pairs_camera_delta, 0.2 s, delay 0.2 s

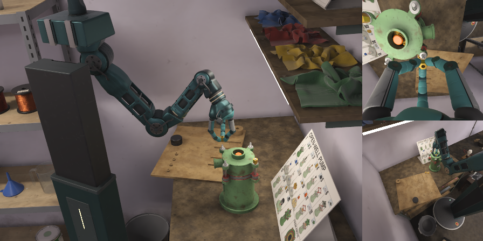R 161 65 1475, 9 88 47, -77 -24 59, 11, tips 0 -12 152, 13 7 152, -12 7 152. Base. Camera 1041, -8 -88 -47

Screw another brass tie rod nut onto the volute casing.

position x=+1 y=+9 z=+5 rotation rx=+0.3 ry=-0.2 rz=+0.3 grip=-11 thumb thumb_x=+0 thumb_y=+10 thumb_z=-5 index index_x=-12 index_y=-9 index_z=-7 middle middle_x=+11 middle_y=-9 middle_z=-7
